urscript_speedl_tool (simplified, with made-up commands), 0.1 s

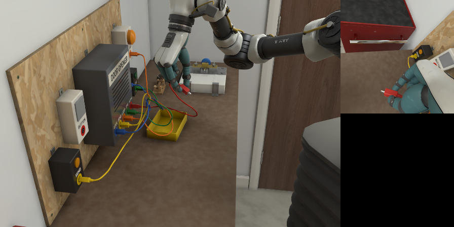R 22 396 860, 27 96 2, -73 22 -64, 2, tips 17 34 124, 17 58 126, 7 45 63, -10 43 57, -22 42 51. Base. Camera 700, -1 49 87, 100 2 0

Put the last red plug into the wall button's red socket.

speedl(in_tool([-0.044, 0.098, 0.031, -0.39, 0.17, 0.83]), a=5)
rq_move(254)
set_thumb([0.000, 0.000, 0.000])
set_index([0.000, 0.000, 0.000])
set_middle([0.000, 0.000, 0.000])
set_ring([0.000, 0.000, 0.000])
set_little([0.000, 0.000, 0.000])
set_base([0.000, 0.000, 0.00])
